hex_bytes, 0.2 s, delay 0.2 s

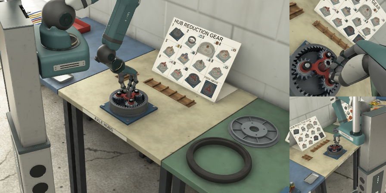R -46 961 1570, 0 100 0, 81 0 59, 7, tips 15 36 124, 24 58 125, 6 58 125. Base. Camera 1084, 2 54 84, 100 -3 0

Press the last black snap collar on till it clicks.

7E8800869802802811EBD800800800800800800800800800800800800
